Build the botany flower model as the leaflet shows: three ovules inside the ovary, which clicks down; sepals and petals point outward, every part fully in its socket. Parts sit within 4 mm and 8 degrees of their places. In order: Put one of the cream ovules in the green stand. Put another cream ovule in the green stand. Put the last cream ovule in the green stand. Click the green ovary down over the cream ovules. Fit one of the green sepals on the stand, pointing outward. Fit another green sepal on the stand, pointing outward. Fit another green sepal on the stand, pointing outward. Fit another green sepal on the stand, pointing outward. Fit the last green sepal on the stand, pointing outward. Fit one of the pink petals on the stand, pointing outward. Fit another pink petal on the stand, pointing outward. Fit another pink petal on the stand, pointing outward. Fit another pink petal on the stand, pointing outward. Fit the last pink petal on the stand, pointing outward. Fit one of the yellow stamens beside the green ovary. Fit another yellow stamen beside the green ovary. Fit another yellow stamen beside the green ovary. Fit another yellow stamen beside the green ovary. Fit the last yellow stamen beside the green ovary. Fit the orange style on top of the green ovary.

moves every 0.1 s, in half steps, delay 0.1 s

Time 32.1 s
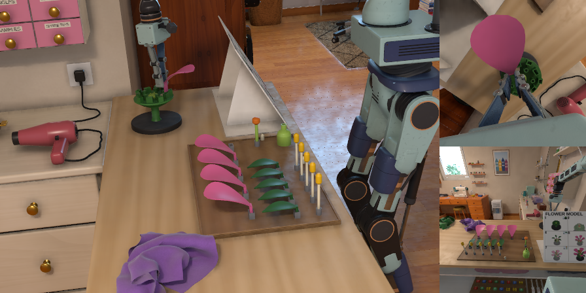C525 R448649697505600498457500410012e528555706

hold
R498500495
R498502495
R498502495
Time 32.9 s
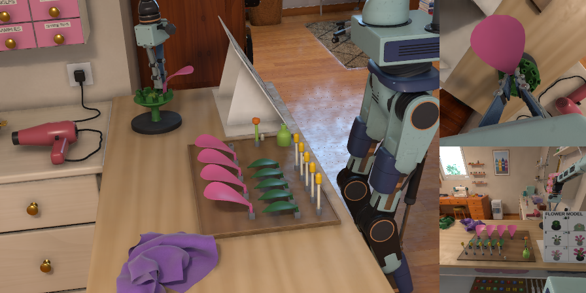C525 R447650695505600498457500410012e528557704

hold
R498500499
hold
hold
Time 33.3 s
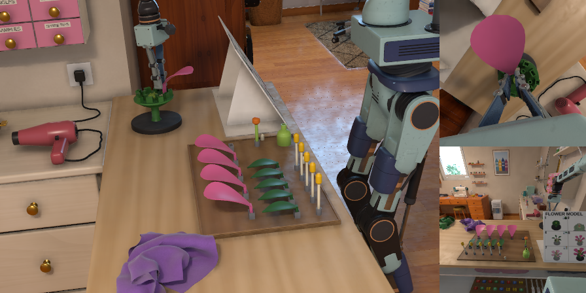C525 R447650695505600498457500410012e527557704

hold
hold
hold
hold
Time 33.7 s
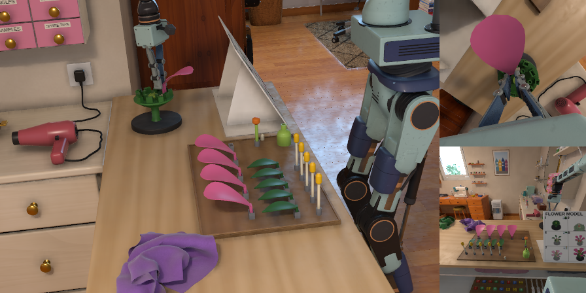C525 R447650695505600498457500410012e527557704

R500494500
R500488500
R500488496
R498490490
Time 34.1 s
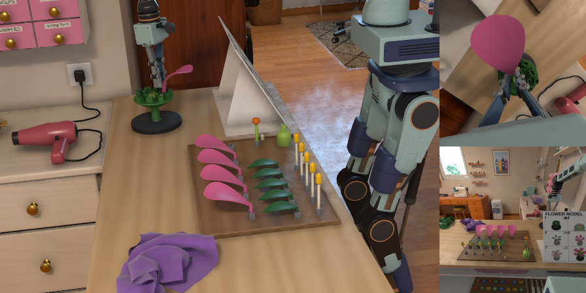C525 R447648695505600498457500410012e528556704

R494492484
R491496481
R489500480
R491502481
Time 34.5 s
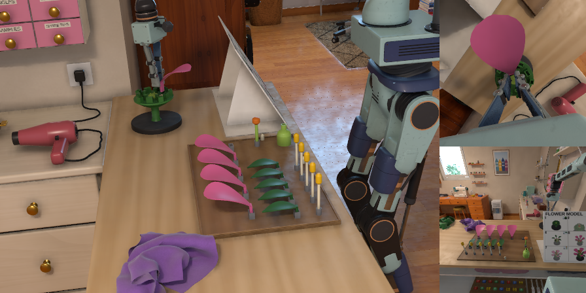C525 R445647691506600498457500410012e527557702

R491500485
R495502491
R498502495
R498502499
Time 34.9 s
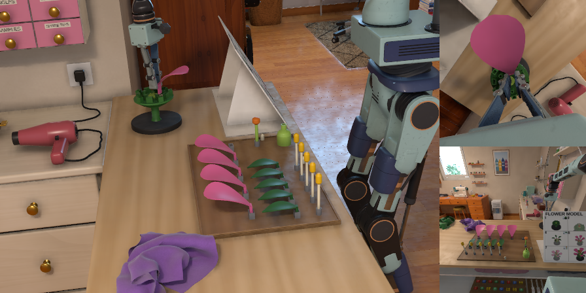C525 R444647688506600498457500410012e526561698

hold
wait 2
R500500500
R498504499
R498506499
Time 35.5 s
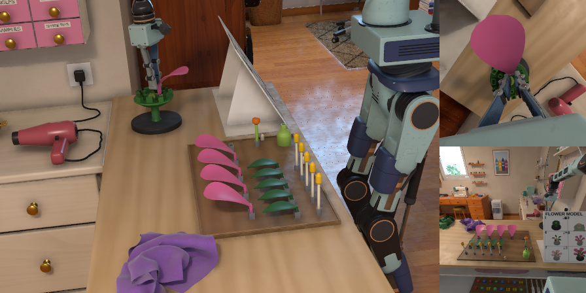C525 R443647688505600498457500410012e526561698

R500506500
R500506500
R500506500
R500508500
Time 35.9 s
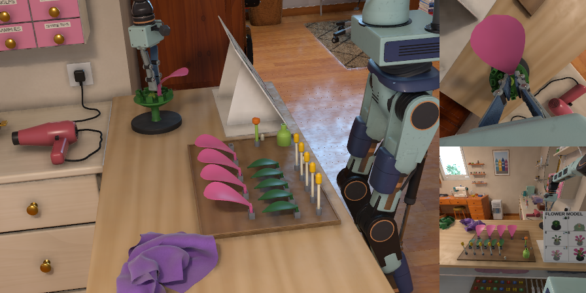C525 R443649688506600497457500410012e526562698

hold
R501504503
hold
R501502503
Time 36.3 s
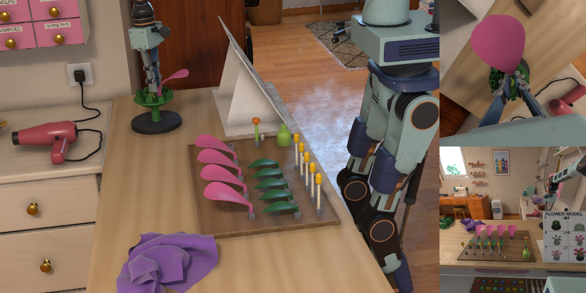C525 R443650688505600498457500410012e526563698

R503500503
R502500505
R502500505
hold
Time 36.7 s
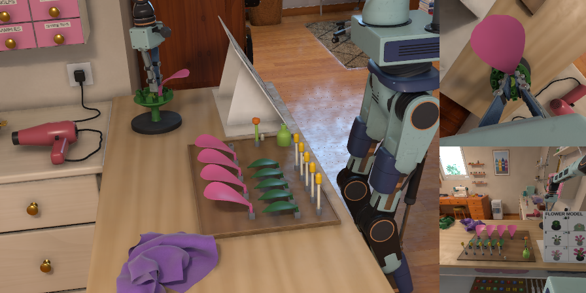C525 R444650689506600497457500410012e526562699

R501500503
R501500503
hold
hold
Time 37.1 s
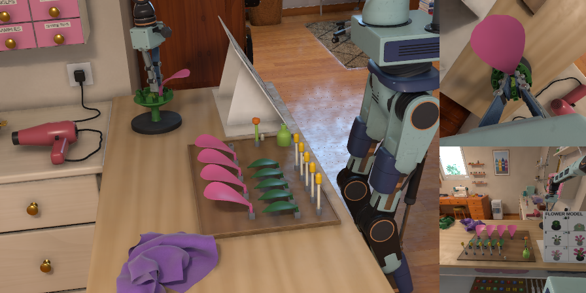C525 R444650690506600498457500410012e526561699

hold
R500494500
R502488501
R501486503
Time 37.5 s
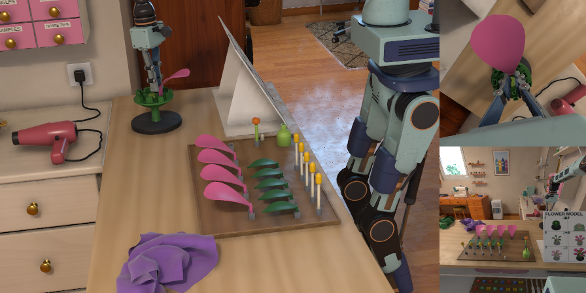C525 R444649690506600498457500410012e526561699

R503486503
R505490509
R509492515
R507496514
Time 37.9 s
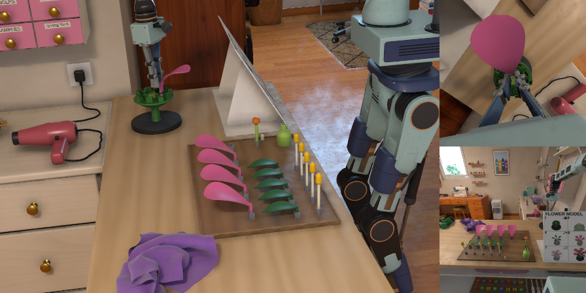C525 R445647691505600498457500410012e527558701

R506500511
hold
R501504503
hold
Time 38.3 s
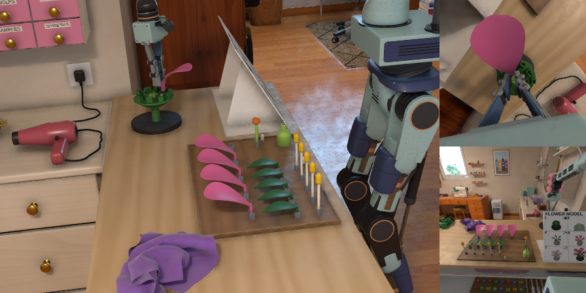C525 R446647693505600497457500410012e527556703

hold
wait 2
R500504500
R500506500
R500508500
